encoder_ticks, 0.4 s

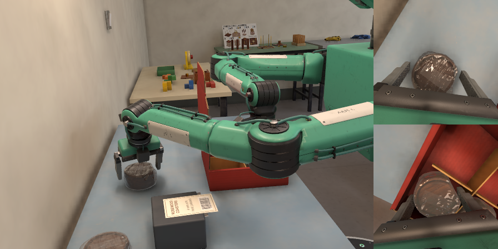R joints 94 13 -92 115 90 -86 59, 417 54 46, 3 3 -100, 69 -72 0, 90. L joints 85 16 -82 58 93 -73 -27, 781 33 42, 14 -36 -92, -93 -38 1, 110. Torso joints 471. Base. Camera 645 960 492, -2 -95 -32, -100 4 -6
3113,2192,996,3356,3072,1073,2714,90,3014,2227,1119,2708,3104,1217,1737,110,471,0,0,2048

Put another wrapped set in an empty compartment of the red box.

3113,2193,997,3356,3073,1072,2713,105,3013,2229,1119,2712,3101,1220,1737,104,471,0,0,2048
